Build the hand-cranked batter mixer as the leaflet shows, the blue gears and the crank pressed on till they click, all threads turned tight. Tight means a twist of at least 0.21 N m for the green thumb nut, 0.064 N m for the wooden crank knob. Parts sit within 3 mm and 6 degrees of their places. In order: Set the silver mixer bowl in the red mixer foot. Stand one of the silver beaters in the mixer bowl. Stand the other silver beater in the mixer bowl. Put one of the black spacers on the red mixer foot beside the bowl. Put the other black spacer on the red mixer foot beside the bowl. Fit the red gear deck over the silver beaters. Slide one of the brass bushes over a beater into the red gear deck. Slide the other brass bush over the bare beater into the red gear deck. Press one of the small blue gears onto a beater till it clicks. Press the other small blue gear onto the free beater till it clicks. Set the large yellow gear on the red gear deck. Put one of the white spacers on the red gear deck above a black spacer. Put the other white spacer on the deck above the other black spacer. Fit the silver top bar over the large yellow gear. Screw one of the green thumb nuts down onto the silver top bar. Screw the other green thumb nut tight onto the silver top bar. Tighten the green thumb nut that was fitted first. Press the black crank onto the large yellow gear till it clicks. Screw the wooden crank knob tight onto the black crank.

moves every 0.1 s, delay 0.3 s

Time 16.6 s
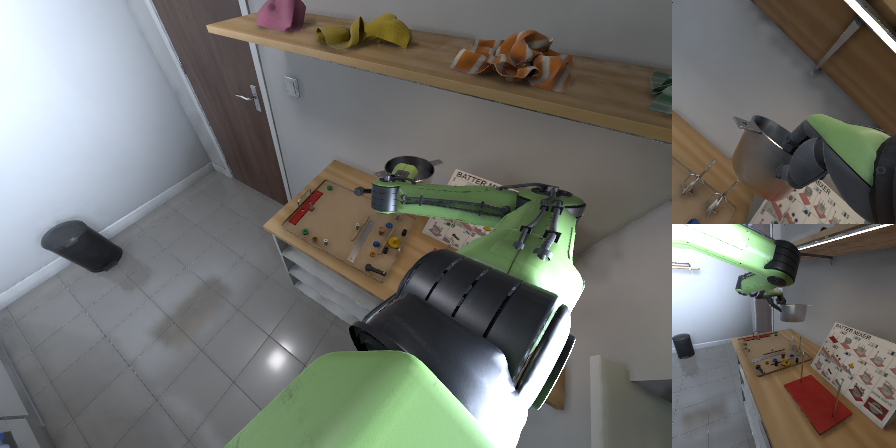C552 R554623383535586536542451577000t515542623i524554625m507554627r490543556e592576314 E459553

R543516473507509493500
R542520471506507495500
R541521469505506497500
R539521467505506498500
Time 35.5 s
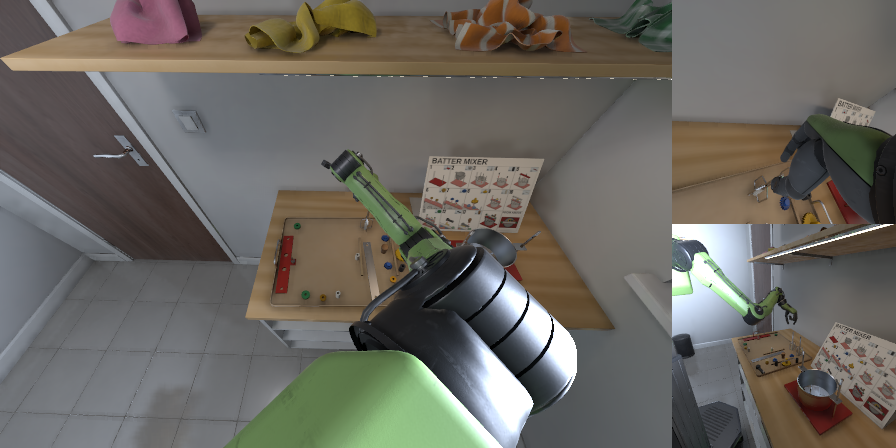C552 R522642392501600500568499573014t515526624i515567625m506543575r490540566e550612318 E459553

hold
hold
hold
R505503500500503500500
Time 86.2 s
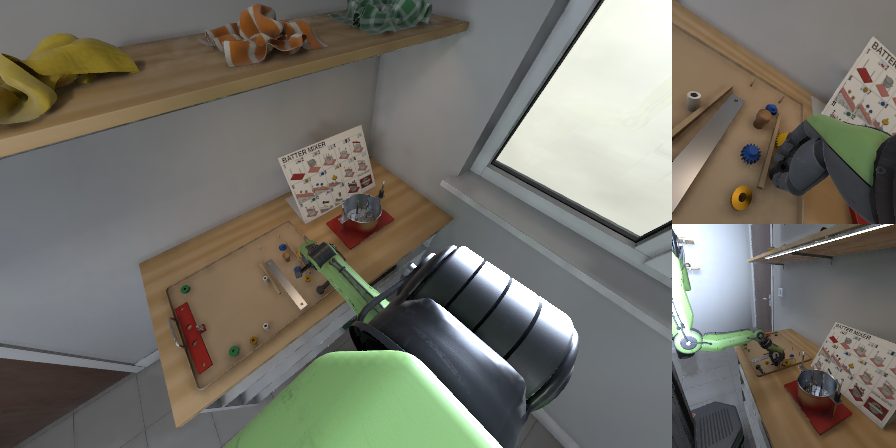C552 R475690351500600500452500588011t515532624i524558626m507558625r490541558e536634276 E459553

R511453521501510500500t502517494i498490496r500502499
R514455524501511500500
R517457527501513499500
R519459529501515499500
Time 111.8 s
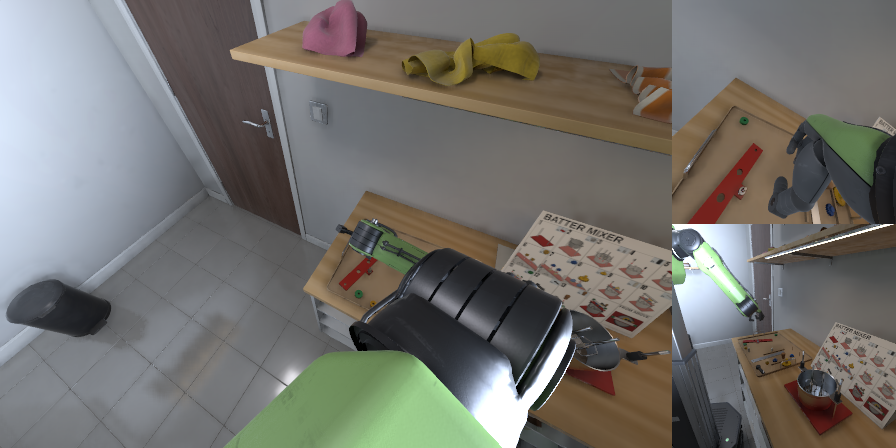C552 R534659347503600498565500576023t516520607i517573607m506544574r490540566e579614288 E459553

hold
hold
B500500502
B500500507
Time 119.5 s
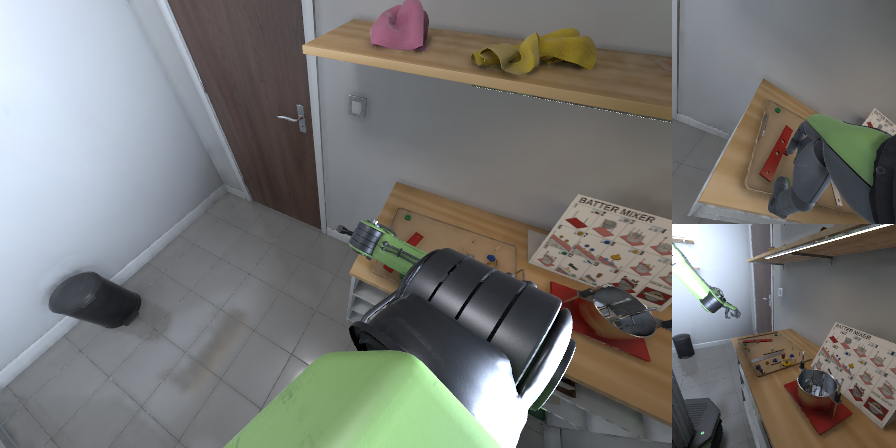C552 R534659346503600497566500575023t516520607i517573607m506544574r490540566e579615288 E459553

R498499501500499500500
hold
hold
hold
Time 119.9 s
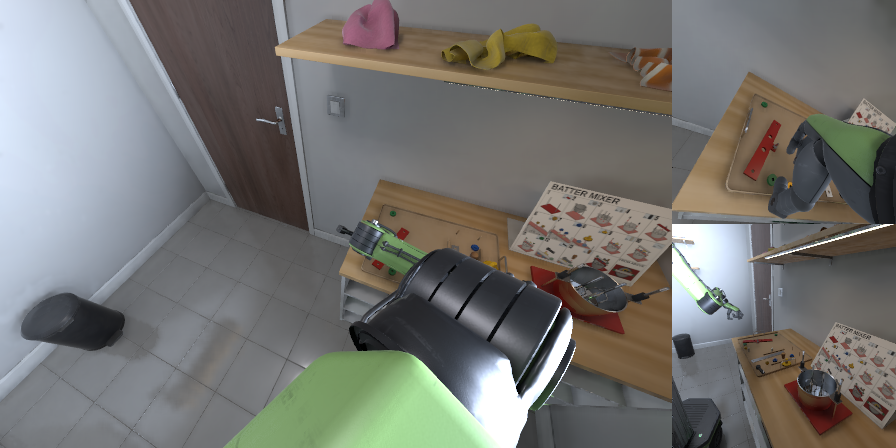C552 R534659346503600497566500575023t516520607i517573607m506544574r490540566e578615288 E459553

hold
R501501502501504501500t499496500i499504500
R502503505502509502500t499494502i499506502
R504506508503514502500
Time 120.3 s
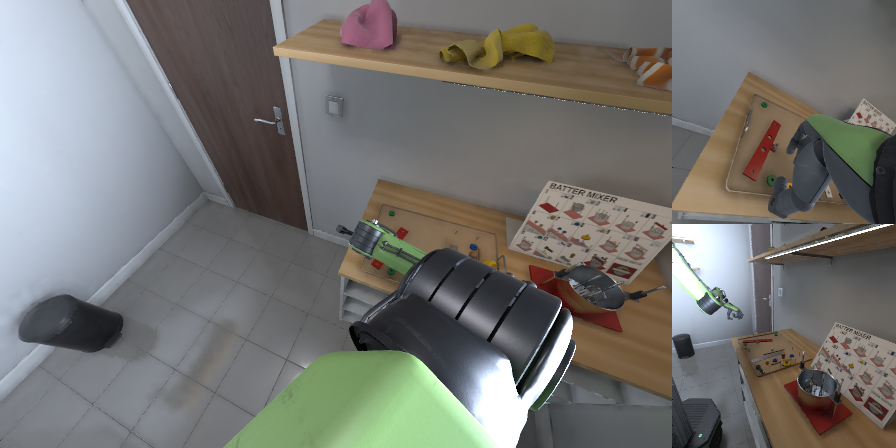C552 R534659346503600497565500576023t516520607i517573607m506544574r490540566e579615288 E459553

R506508510503516502500
R507509512503518502500
R507509512503518501500
R508509512503518501500
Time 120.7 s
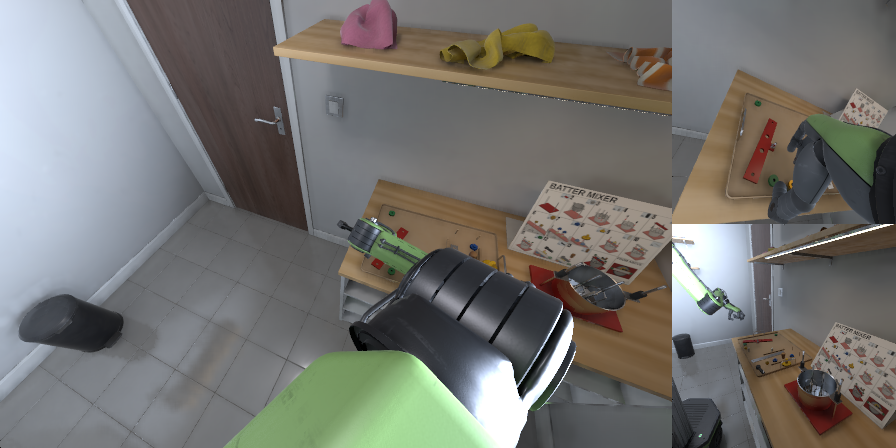C552 R535661349500600500575500566031t516515608i516579609m506544574r490540566e577616289 E459553

R508510511503518501500
R508511511503519501500
R508511511503519500500
R508511510503518500500
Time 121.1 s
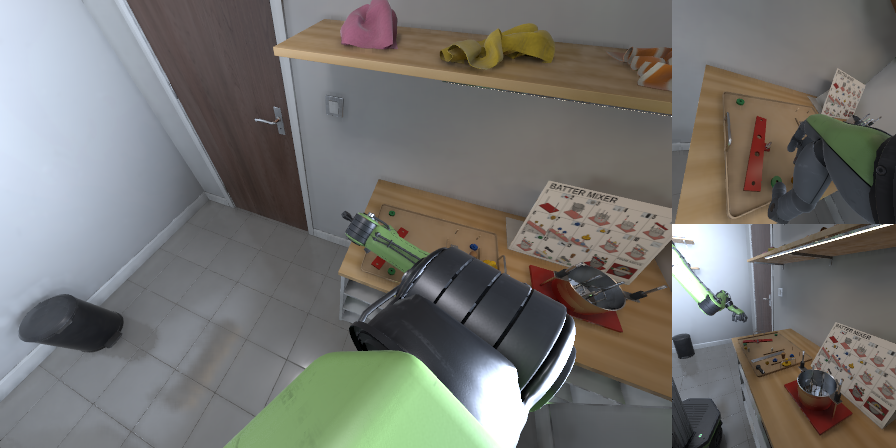C552 R538664354499600504589499545031t516515608i516579609m506544574r490540566e572618292 E459553

R508511509503518500500
R508512509503518499500
R507512508502518499500
R507513508503518499500
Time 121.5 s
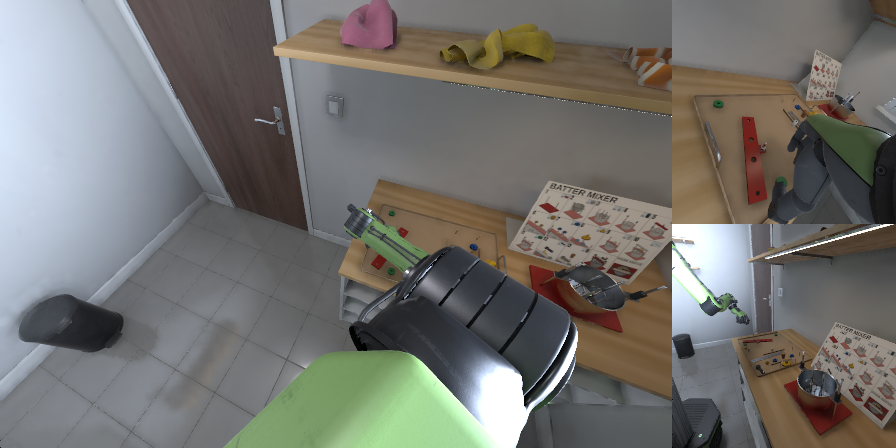C552 R541669358500600508598499520031t516515608i516579609m506544574r490540566e567620295 E459553

R506514507503518499500
R507515507503518499500
R506515506503518499500
R506517505504518499500
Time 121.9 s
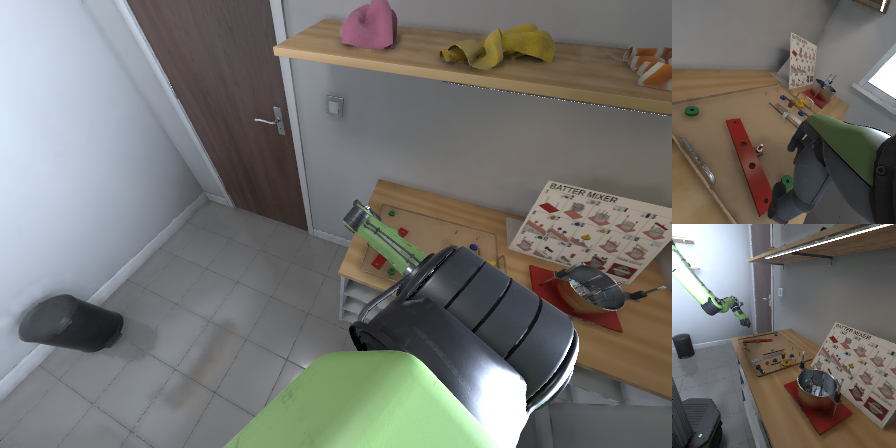C552 R544675362503599512600497494031t516515608i516579609m506544574r490540566e561621298 E459553

R505519504504518499500
R505521503504517499500
R504524502505517499500
R503526499505515500500
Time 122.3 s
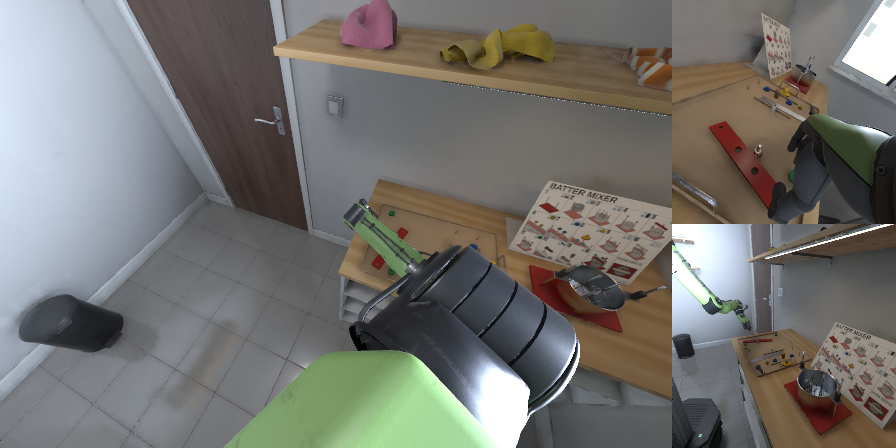C552 R547681364508599515595497469031t516515608i516579609m506544574r490540566e554622302 E459553

R502526498505513500500
R501522498503509500500
R500516500501507500500
R500511501500505500500
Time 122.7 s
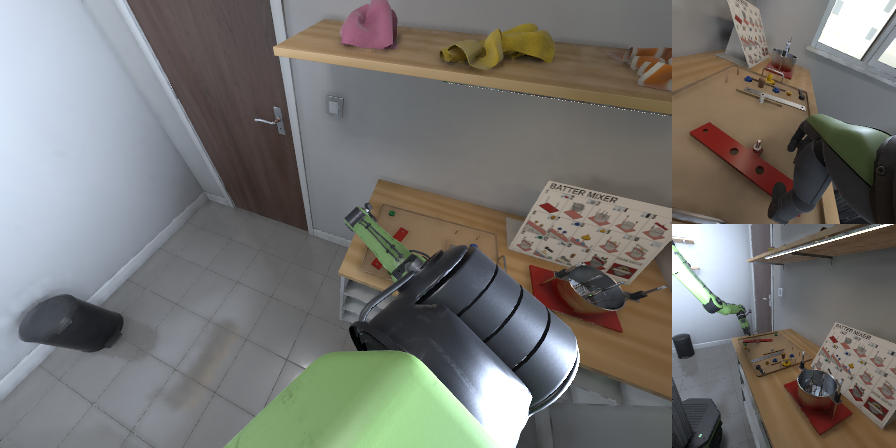C552 R548692365513597519585498448031t516515608i516579609m506544574r490540566e547622305 E459553

R499509500500504500500
hold
R499502500
R500500500
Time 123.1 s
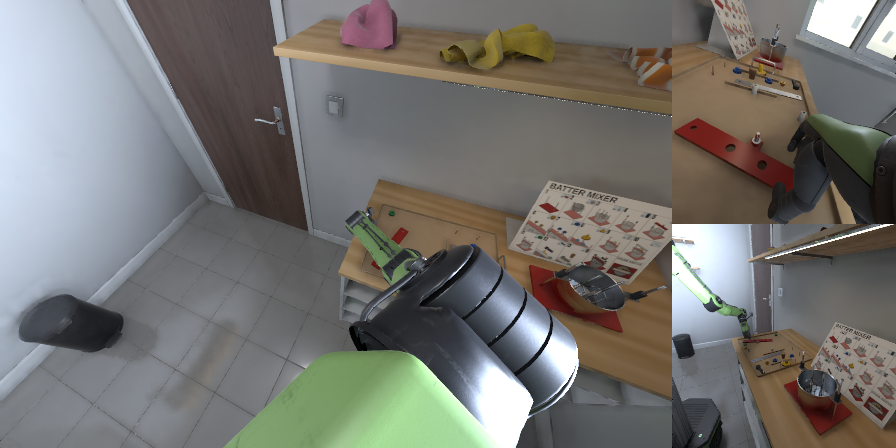C552 R549698365515597519580499440031t516515608i516579609m506544574r490540566e542622308 E459553

hold
R500500500500500500500
hold
R501500500501501500500
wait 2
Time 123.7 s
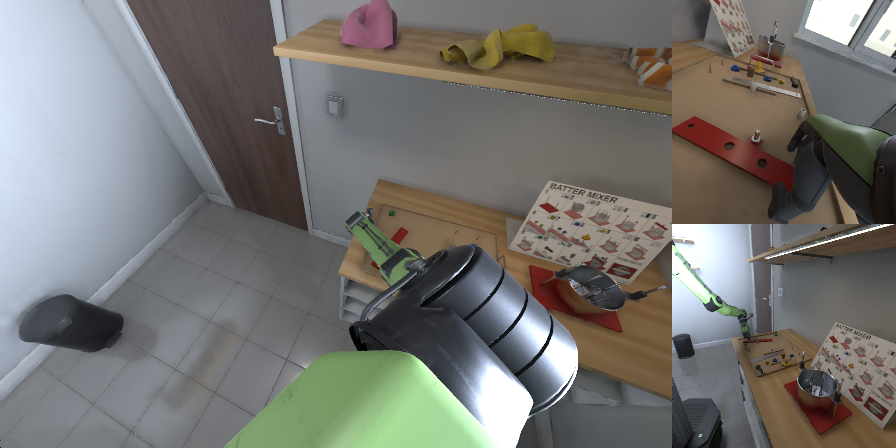C552 R548699365515597519579500439031t516515608i516579609m506544574r490540566e540621309 E459553

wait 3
R501499500
R501499500500500500500
hold
hold
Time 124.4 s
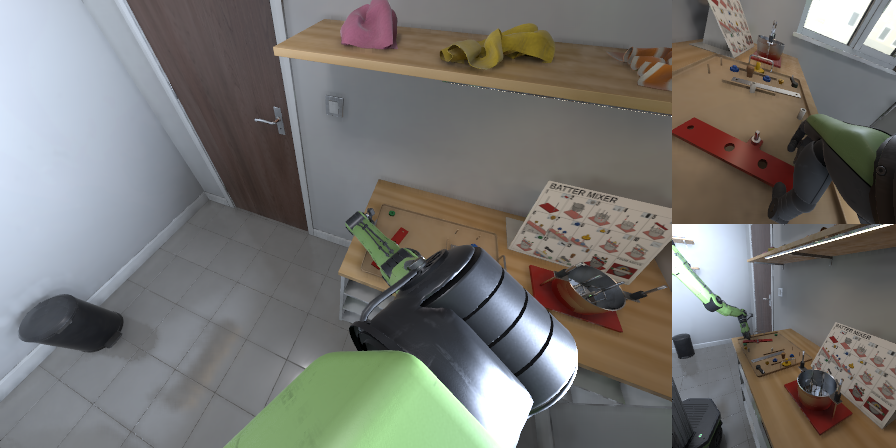C552 R549699365515597519579500438031t516515608i516579609m506544574r490540566e541621309 E459553

R500502500
R500509500e500509500
R499516500e500517500
R499520499e500522500
R499516500e500517500
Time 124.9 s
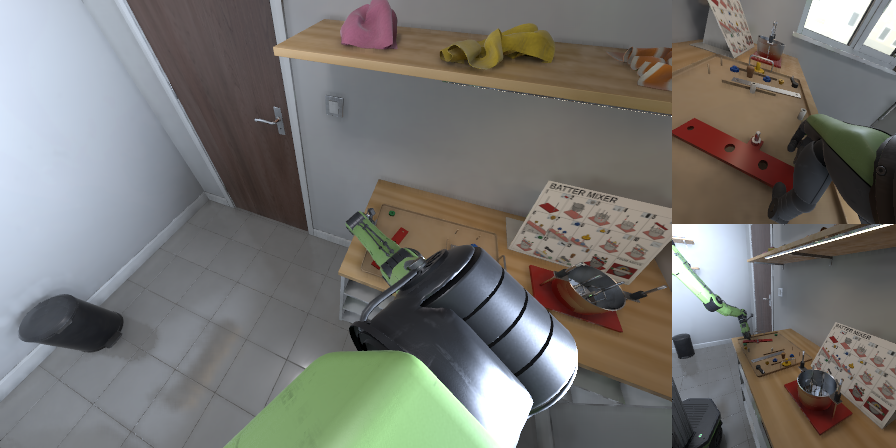C552 R549699365515597519579500438031t516515608i516579609m506544574r490540566e541621309 E459553

R500508500e500509500
Re500503500
hold
hold
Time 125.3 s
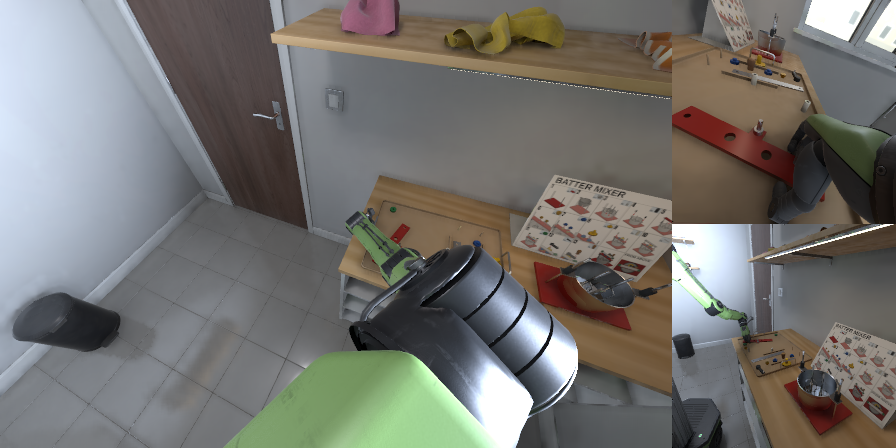C552 R549699365515597519579500438031t516515608i516580609m506544574r490540566e541621309 E459553

Rt500499501
Rt501503499i501496499
Rt501504499i501495499
hold
Rt500506500i500495500
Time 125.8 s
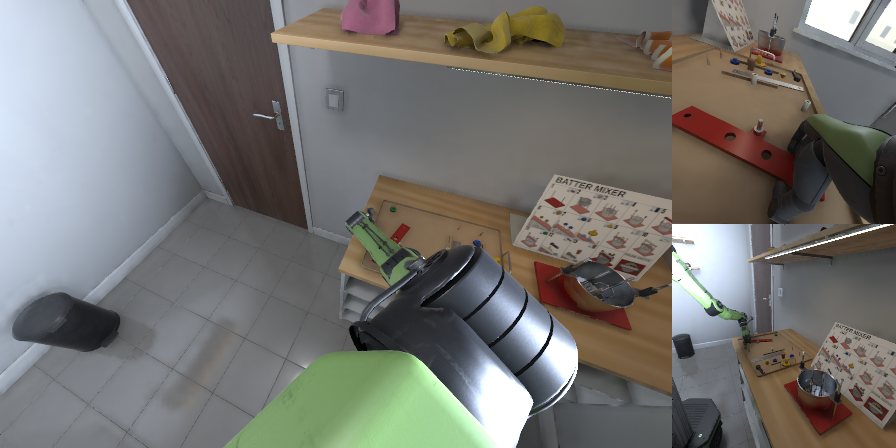C552 R549699365515597520579500438031t516515608i516579609m506544574r490540566e541621309 E459553

Ri500495500
Rt500504500i500495500
Rt500500499i501498499
Rt500506498i501493497m500500498r500501498
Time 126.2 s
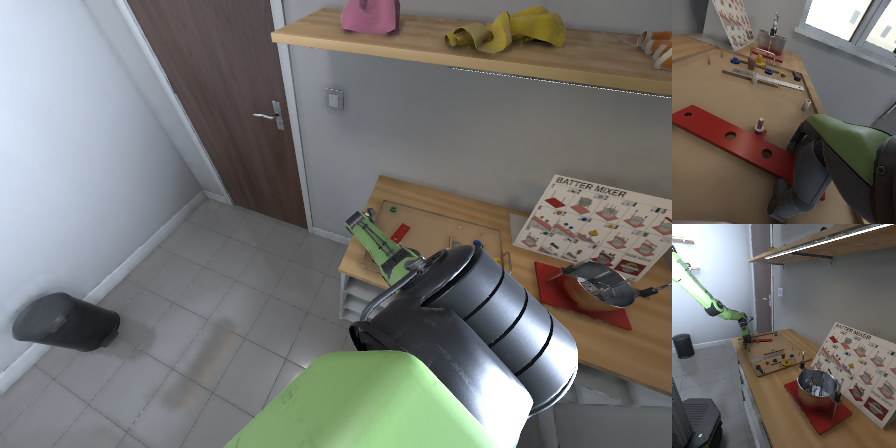C552 R549699365515597520579500438025t517518607i516574608m506544574r490540566e541621309 E459553

Rt501512497i502488495m500500497r500500497
Rm500500497r500500497
Rt500509498i501491497m500500497r500500497
Rt501511497i502490496m500500497r500500497
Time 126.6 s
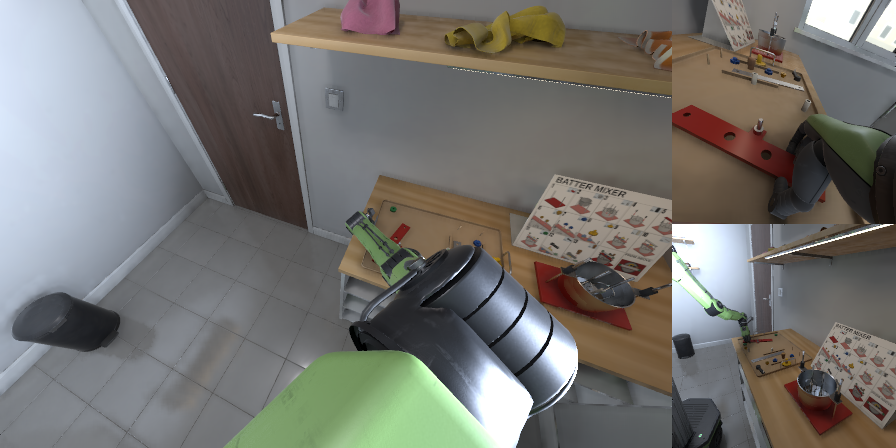C552 R549699365515597519579500438022t517520606i517571607m506544573r490540565e541621309 E459553

Rt501512497i502488496m500500497r500500497
Rt501513496i502488495m500500497r500500497
Rt501515496i502485495m500500497r500501497
R501499499t501518494i503483493m500500497
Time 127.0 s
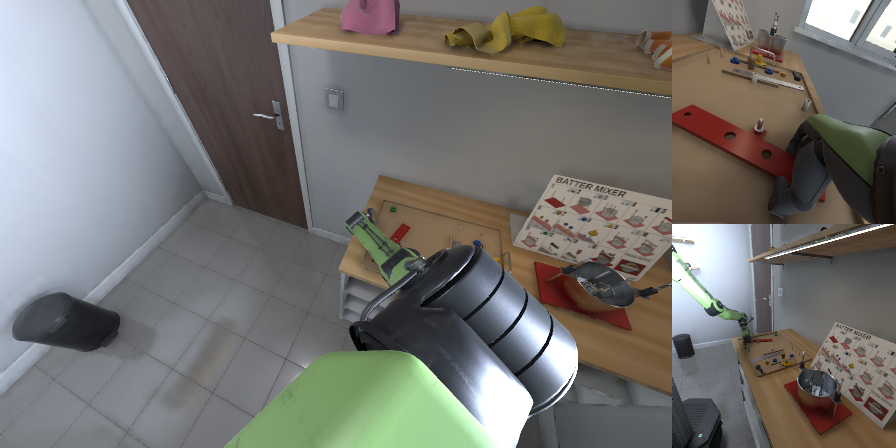C552 R549699365515597520579500438021t517521606i517571607m506544569r490540561e541621309 E459553

R501492499501500499500t502526490i505476488m500500497r500501498
R500486498502499498500t502525490r500501498
R499486496501495499500t502521492i504480491m500501497
R498492493499491501500t501517494i503484493r500501498
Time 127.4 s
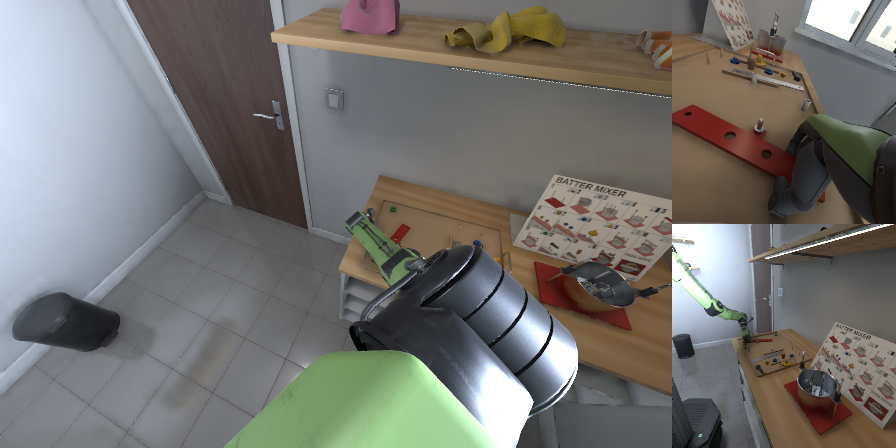C552 R549699365515597519579500438021t517521607i517571608m506544565r490541558e541621309 E459553

R497497492497490502500t500514495i502487495
R497499492496490502500t500515495i502486494r500501499
R497500492496490502500t500514495i502487495
R498499492497489502500t500517494i503484493
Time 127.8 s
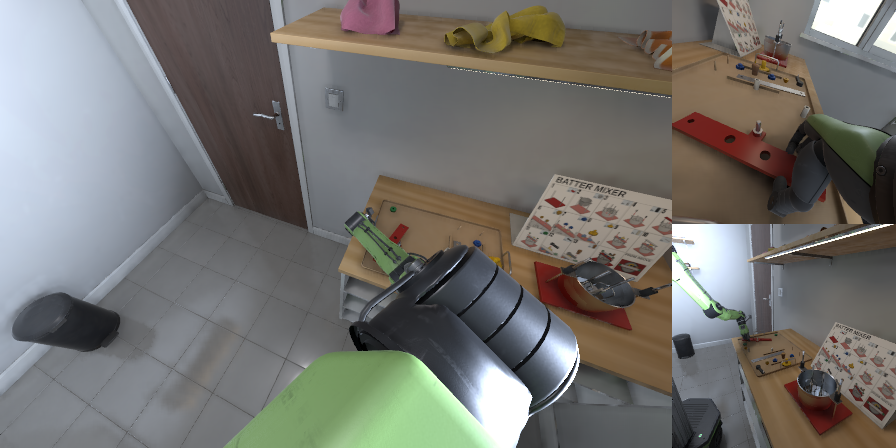C552 R548695363514597521583500445022t517521607i517571608m506545562r490542556e545623305 E459553

R498499492496489502500t501519493i504482492
R498498492496489502500t501522491i504479490r500500501
R497499493496490502500t501525490i504477488
R497499493495490502500t502527488i504475486
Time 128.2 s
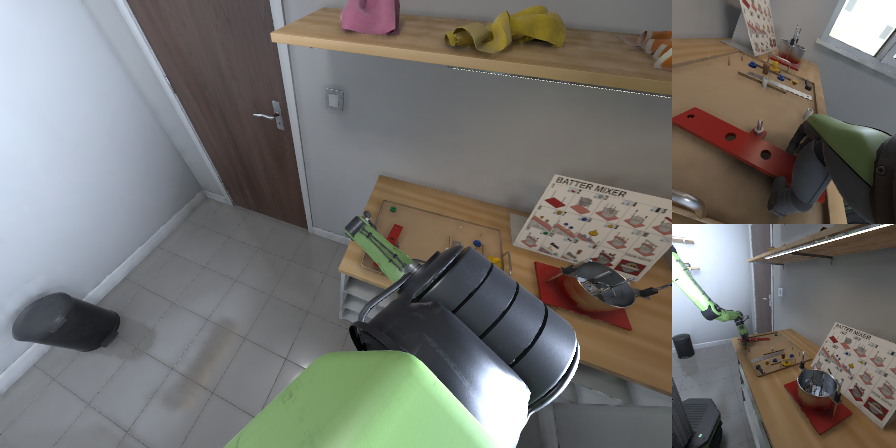C552 R547695360508598518591500458022t517521607i517571608m506545562r490543555e549624300 E459553

R497500493495490501500t502528487i505474485
R497500492495490501500
R497500492495490501500
R497500493494491501500
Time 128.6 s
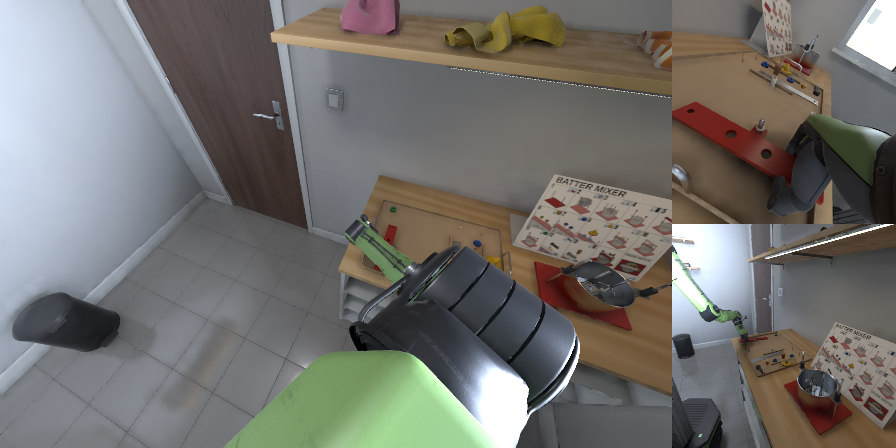C552 R546694357504599512596500471022t518521607i517571608m506545562r490543556e552625297 E459553

R497503495495493501500
R498507498496496501500t499522491i504479490
R499506499t499508498i501492498
Rt500499500i500501500
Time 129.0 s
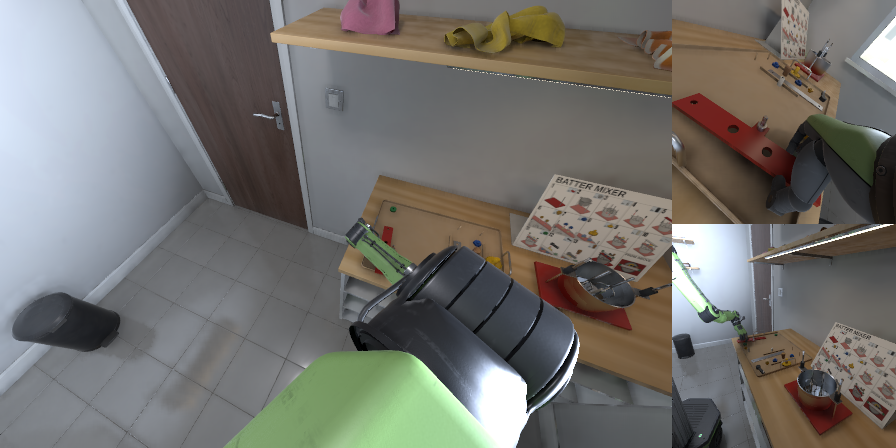C552 R545695354501600505599500483021t519521607i517571608m506545562r490543556e554625294 E459553

Rt500497500i500502500
Rt499496500i500503500
Rt499495500i500504500
Rt497493503i498509503m500499505r500498504
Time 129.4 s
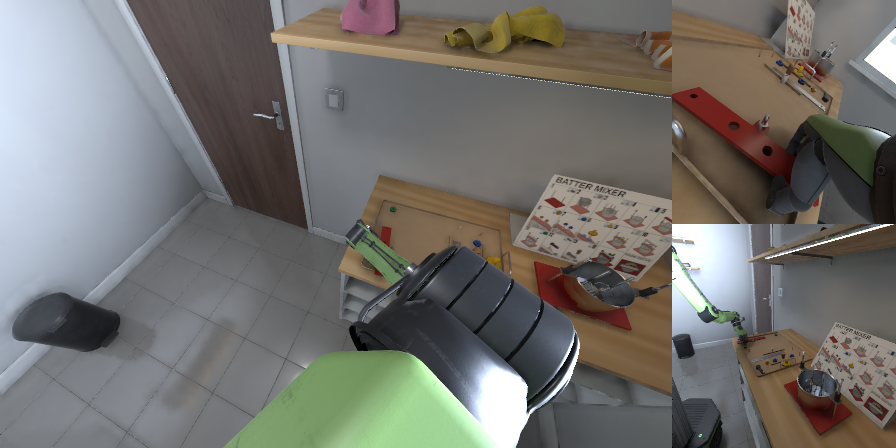C552 R544696353500600502599500486023t519521607i516572608m506545562r490543556e553626294 E459553

Rt497496503i498509503m500499508r500499505
Rt497498501i498507502m500499509r500499505
Ri500502500m500500506r500499506
Ri500499500m500500504
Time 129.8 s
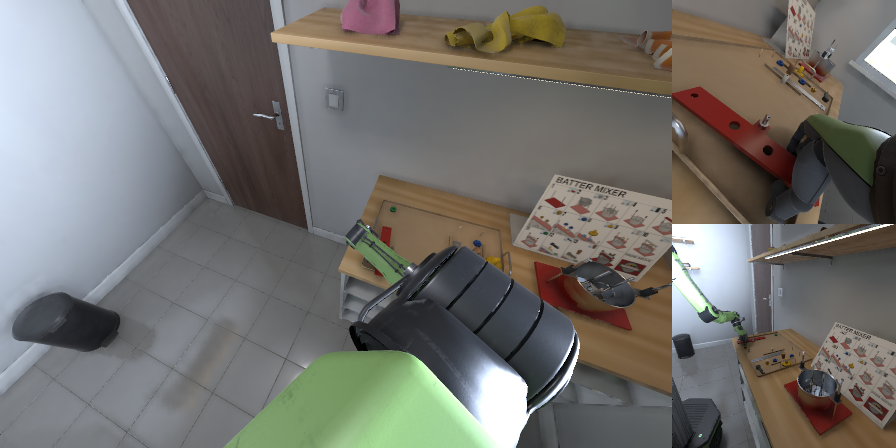C552 R544696353500600502599500486032t518514609i516579610m506544565r490542558e553626294 E459553

Ri501497499r500499504
Rm500500502
hold
hold
